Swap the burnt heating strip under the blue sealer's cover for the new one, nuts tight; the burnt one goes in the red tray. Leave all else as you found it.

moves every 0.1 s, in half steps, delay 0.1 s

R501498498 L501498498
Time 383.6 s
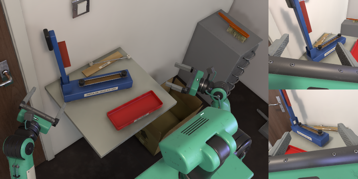C554 R571750457409507540540499592110e650819385 L451735405526507596591531473110e453804297

L500498494
L496498489 B501498498
L491498482500498500500 B502495496
L488498480 B502493495
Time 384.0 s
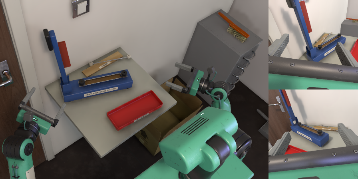C554 R571750457409507540541499591110e650819386 L450735405526507596591531473110e452804297

L485498474500498500500 B503492494
L481498466500496500500 B504491492
L478500461500496500500 B505489491
L476500460500496500500 B505487490
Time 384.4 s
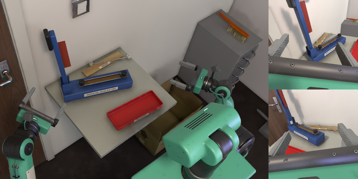C554 R577750461410507542542499591110e654819387 L450735405526507596591531474110e453804297

L475498457500496500500 B505486489
L476498453502496501500 B505486489
L472498451502496501500 B505486489
L471498453500494500500 B505486489
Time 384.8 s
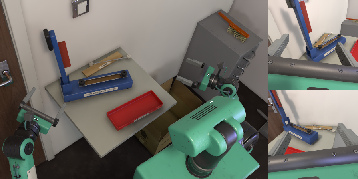C554 R585750467411507545545499589110e659819390 L451736405526507596591531474110e456804298

L473498455 B505487489
L475498457500496500500e507502473 B505487489
L475498460500496500500 B505488490
L479498463500496500500 B505489492
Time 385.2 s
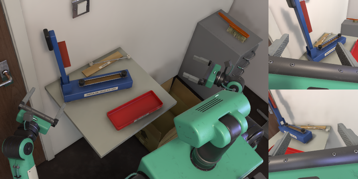C554 R593750472413507548548499587110e665818393 L450735405525507596591531474110e460804300

L483500469 B504490493
L486498474500498500500 B503492494
L489498480500498500500 B502495495
L493498486 B501497497
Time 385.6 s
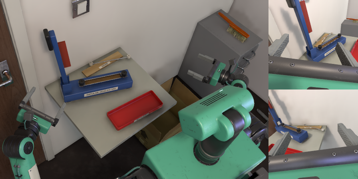C554 R599750475414507550550499586110e669818395 L451735405526507596591531474110e463805301

hold
hold
hold
hold
R494504513498504496500
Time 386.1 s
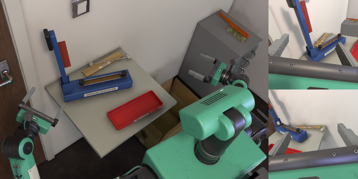C554 R599750476414507550551499586110e670818395 L450735405526507596591531473110e463805302

R486510532496510492495
R473518554492518487500
R463526574487524484494
R453528589484530480500e450492594
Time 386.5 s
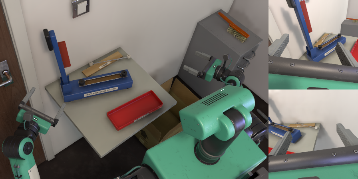C554 R595754485420516558559499581099e669818402 L450735405526507596591531473110e463804302

R447530594479534477494e428486608
R440524587475538476500e412478617
R434516574472542477493e398468617
R428506551468542479500e411448619
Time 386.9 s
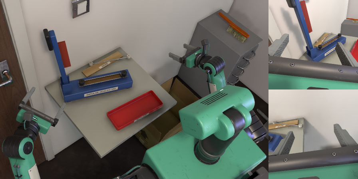C554 R582760505442539572578500563086e654815425 L450736405526507596591531473110e463805302

R427498526467542481494e469404638
R433496503466542482500e490380642
R441496487467540485494e456392613
R452494475472532491500e437426569
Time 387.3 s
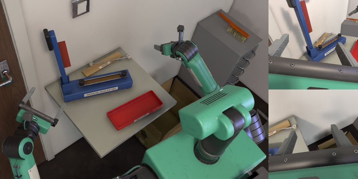C554 R566761510474564572594500535074e643796454 L450735405526507596591531474110e463805302

R459492471479524496500e455436549
R465492470482518498500e510390569
R468494472482518498493e530352578
R470498466477524499500e510346564
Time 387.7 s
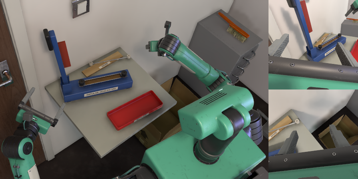C554 R556760504490575565599500516067e636776469 L450735405526507596591531473110e463805301

R462498453471528500500e484354549
R454496443468530501494e459378533
R448496434467534502500e437400518
R442496428463538504493e430424508
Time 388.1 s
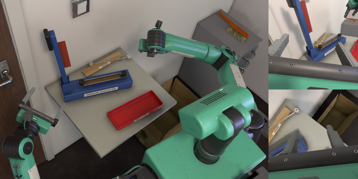C554 R547760493503587549600500493061e633745480 L450735405526507596591531474110e463805301

R442494432463540509500e434442502
R442490440463540512494e446454498
R447484453464540514500e461452498
R451482465466538518496e478448497 Le500498500
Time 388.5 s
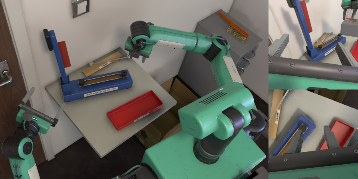C554 R533758479509597521593500463048e619730481 L450735405526507596591531473110e464804301

R459482475472534517500e488458497
R469482485478526514500e492472497
R486488493487514508500
hold
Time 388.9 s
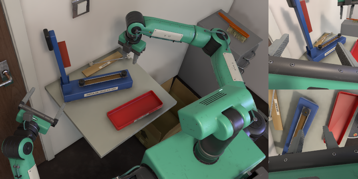C554 R525755475500600500582500443044e616720481 L450735405526507596591531473110e463805301

hold
R503500499
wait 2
R504498498
hold
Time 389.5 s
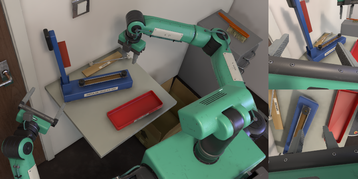C554 R525755475500600500582500442044e616720481 L450735405526507596591531473110e463805301

hold
R503502499
R502516504502504501500e500494500
R499534509502508501497e504492501
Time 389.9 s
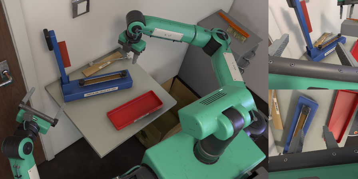C554 R525755475500600500582500442044e616721481 L450735405526507596591531473110e463805301

R494558516500514500500e497510501
R493580522500518500500e494532501
R492590523500520500500
R493584522499520502500
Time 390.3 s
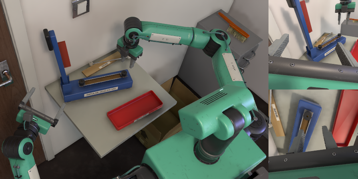C554 R524768478500600500575500434041e616723481 L450736405526507596591531473110e464804301

R496564517501516503500
R498540511502510501500
R499518504
R502504501
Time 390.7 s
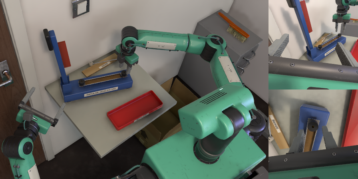C554 R522783482500600500567500426041e615730481 L450735405526507596591531473110e464804301

hold
hold
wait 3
R501496498
hold
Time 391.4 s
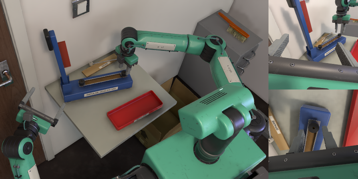C554 R522783482500600500567500426041e615730481 L450735405526507596591531473110e464804301

hold
R503498499
hold
R503506499
R504518501
R504526501
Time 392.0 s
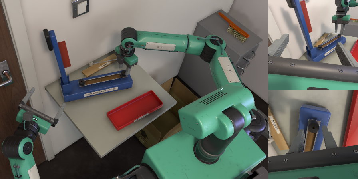C554 R522784482500600500567500426041e615731481 L450735405526507596591531473110e464804301

R506528499500502500500
R506522499
hold
hold
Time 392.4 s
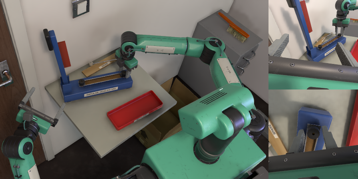C554 R523790482500600500566500425041e616733481 L450735405526507596591531473110e464804301

R501496498500500500460
hold
R503498499
hold
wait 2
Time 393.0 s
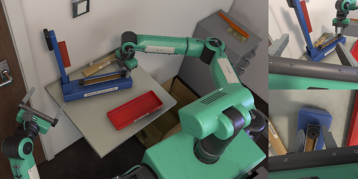C554 R523790482500600500566500425041e616733481 L450735405526507596591531473110e464804301

hold
hold
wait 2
R501498498500484500500
R501498498500468500500
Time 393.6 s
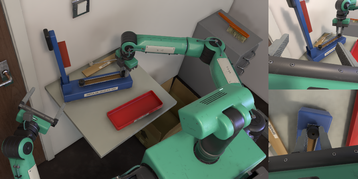C554 R523790482500600500566500425026e616733481 L450735405526507596591531473110e464804301

R501498498500464500500
R501498498500458500500
R501498498500432500500
R503498499500406500500
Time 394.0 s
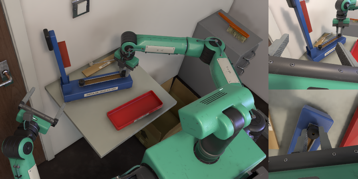C554 R523790482500600500584500446026e616733481 L450735405526507596591531473110e464804301

R503498499500394500500
R503498499500392500500
R504498498500392500500
R504498498500392500500
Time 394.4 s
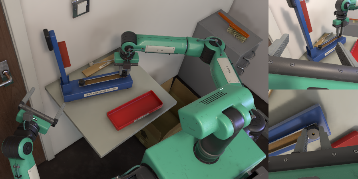C554 R522790483500600500598500520026e616733481 L450735405526507596591531473110e464804301

R504498498500390500500
R506498499501390498500e500492500
R506498499501392498500
R506498499499392497500
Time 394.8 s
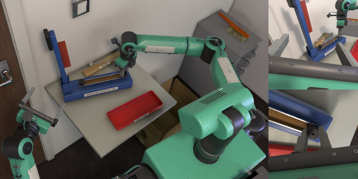C554 R522790482499600500550500587026e616732481 L450736405526507596591531473110e464804301

R506498499499392497500
R506498502501392498500
R506498502501392498500
R506498502501392498500
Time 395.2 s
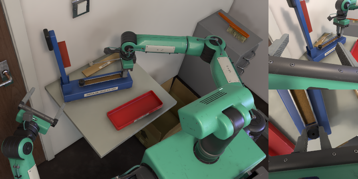C554 R522790482499600500470500595026e616731481 L450736405526507596591531473110e464804301

R506498502501390498500
R505498503501392498500
R505498503503392499500
R505498503503392499500
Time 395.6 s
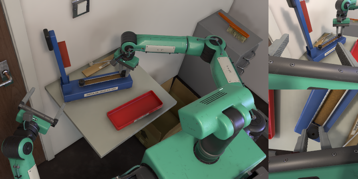C554 R522790482500600499409500541026e616731481 L450735405526507596591531473110e464804301

R505498503501392498500
R504498505501392498500
R502498504503392499500e500492500
R502498504503400499500
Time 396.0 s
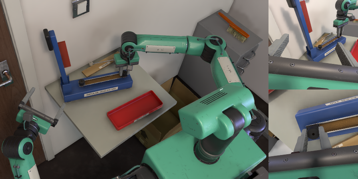C554 R522790482500600500408500460026e616731481 L450735405526507596591531473110e464804301

R502498504500438500500
R502498504500478500500
hold
hold
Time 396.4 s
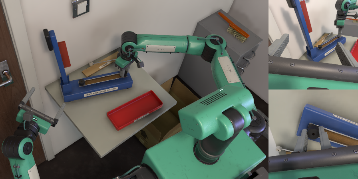C554 R523790482500600499438499421026e616730481 L450735405526507596591531473110e463804301

R502498501503508499510
R502498501503520499500
R503498499500558500500
R504498498500596500500
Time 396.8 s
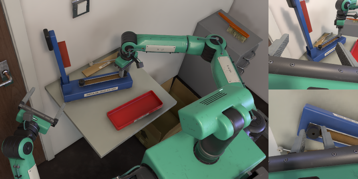C554 R523790482500600500433500425036e616730481 L450735405526507596591531473110e463804301

R503498499502612501500
R501498498502614501500
R503498499499614502500
R503500499499614502500e500498500
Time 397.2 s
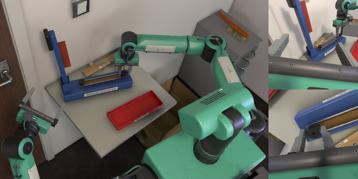C554 R523789482500600500400500496036e616730481 L450735405526507596591531473110e463804301

R503500499500614500500
R501498498500614500500
R501498498502614501500
R503498499502614501500
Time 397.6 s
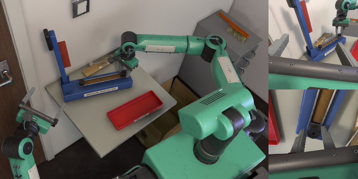C554 R523790482500600500433500574036e616730481 L450735405526507596591531473110e463805301

R503498499499614502500
R502498501499614502500
R502498501502614501500
R503498499502614501500
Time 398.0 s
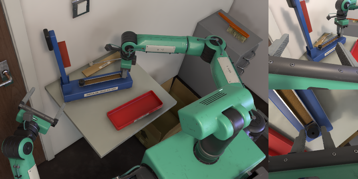C554 R523790482500600500515500599036e616731481 L450735405526507596591531473110e463805301

R501498498500614500500
R503498499500614500500
R503498499500614500500
R503498499500614500500
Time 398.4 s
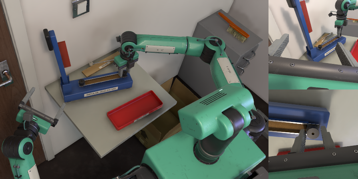C554 R522790482500600500586500552036e616732481 L450735405526507596591531473110e463805301

R501500498502614501500e496500499
R501500498502614501500
R503498499499612502500
R503498499499604502485
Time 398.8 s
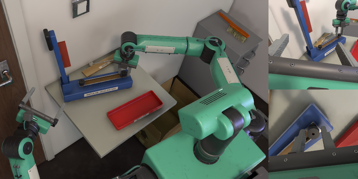C554 R522790482500600501594500467036e616733481 L450735405526507596591531473110e463804301

R503498499500560500500
R503498499500504500500
R503498499500448500500
R501498498500406500500
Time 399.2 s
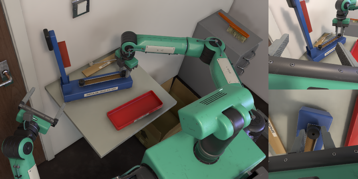C554 R523790482500600500571500430036e616733481 L450735405526507596591531473110e463804301

R501498498500388500500
R503498499500386500500
R504498498500386500500
R504498498500386500500e497488501
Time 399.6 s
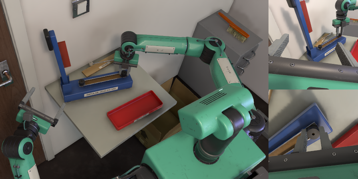C554 R522790482500600500600500502027e616733481 L450735405526507596591531473110e463804301

R504498498500386500490
R504498498500386500500
R506498499501386498500
R506498499501386498500
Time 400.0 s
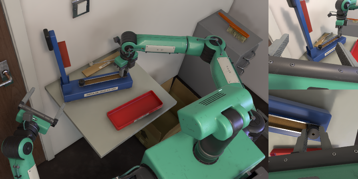C554 R522790482500600500563500578027e616731481 L450736405526507596591531473110e463805301

R506498499501386498500
R506498499501386498500
R506498499501386498500
R506498499501386498500
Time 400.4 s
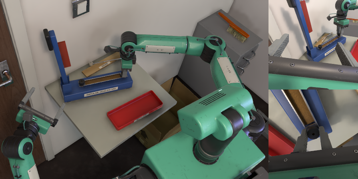C554 R522790482500600500480500598027e616731481 L450735405526507596591531473110e463805301

R506496499501386498500
R504496501501386498500
R504496501500386500500e500492500
R504496501500386500500
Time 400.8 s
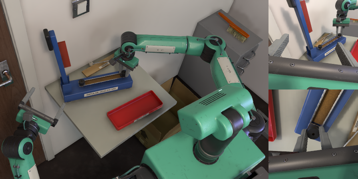C554 R522790482500600500412500547027e616731481 L450736405526507596591531473110e463805301

R504496501501386498500
R504496501501386498500
R504496501501386498500
R504496501501394498500
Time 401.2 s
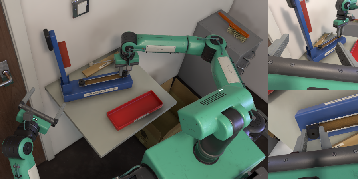C554 R522790482499600500408499462027e616730481 L450735405526507596591531473110e463805301

R503496499501434498500
hold
hold
hold
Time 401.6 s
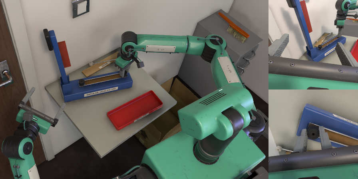C554 R523790482500600500438500422027e616730481 L450735405526507596591531473110e463805301

R503496499501506498510
R502496501503518499509
R502496501502556501500
R503498499500594500500
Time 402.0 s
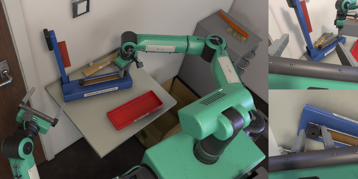C554 R522789482500600500433500426036e616730481 L450735405526507596591531473110e463805301

R503500499500610500500
R501500498502614501500e496498499
R502500497501614503500
R502498497501614503500
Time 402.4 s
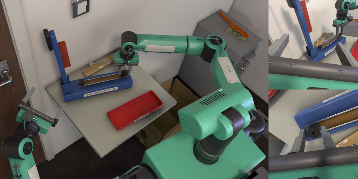C554 R522789482501600501400501495036e616730481 L450735405526507596591531473110e463805301

R503498499499614502500
R502498501500614500500
R502500501500614500500
R503498499501614503500
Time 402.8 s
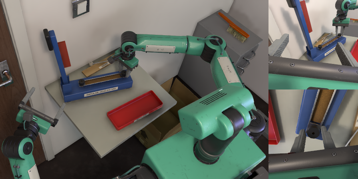C554 R522789482500600500433500574036e616731481 L450735405526507596591531473110e463804301

R503498499502616501500
R503498499500614500500e496496499
R501498498499614502500
R503496499502614501500
